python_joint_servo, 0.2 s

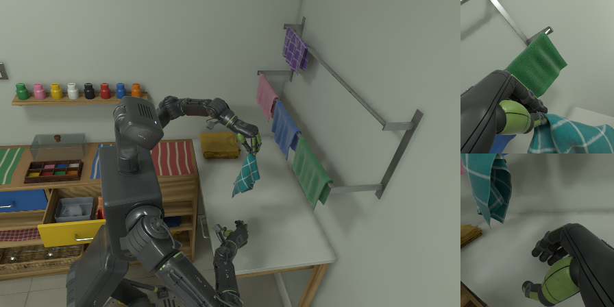R joints 54 54 -96 121 -33 -23 153, 397 -19 305, 2 85 -52, 98 9 18, 39, tips 15 20 124, 21 74 125, 4 74 125, -12 74 122, -28 76 109. L joints 90 53 -64 115 81 -53 22, 494 88 595, 30 -32 -90, -63 64 -44, 0, tips 15 -42 125, 21 -53 126, 4 -51 126, -12 -47 122, -28 -49 109. Torso joints 471. Base. Camera -15 -852 1383, 32 73 -60, 94 -33 10
right.servo_j([0.938, 0.940, -1.675, 2.114, -0.574, -0.397, 2.672])
right.gripper.move(0.039)
right.move_thumb(0.015, 0.020, 0.124)
right.move_index(0.021, 0.074, 0.125)
right.move_middle(0.004, 0.074, 0.125)
right.move_ring(-0.012, 0.074, 0.122)
right.move_little(-0.028, 0.076, 0.109)
left.servo_j([1.564, 0.922, -1.112, 2.012, 1.410, -0.932, 0.381])
left.gripper.move(0.000)
left.move_thumb(0.015, -0.042, 0.125)
left.move_index(0.021, -0.053, 0.126)
left.move_middle(0.004, -0.051, 0.126)
left.move_ring(-0.012, -0.047, 0.122)
left.move_little(-0.028, -0.049, 0.109)
torso.move(0.471)
base.move(0.000, 0.000, 0.000)

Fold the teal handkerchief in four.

right.servo_j([0.829, 0.919, -1.504, 2.094, -0.512, -0.315, 2.695])
right.move_ring(-0.012, 0.075, 0.122)
left.servo_j([1.570, 0.919, -1.103, 1.990, 1.452, -0.936, 0.336])
left.move_thumb(0.018, -0.067, 0.115)
left.move_index(0.019, -0.037, 0.120)
left.move_middle(0.004, -0.044, 0.122)
left.move_little(-0.028, -0.050, 0.109)
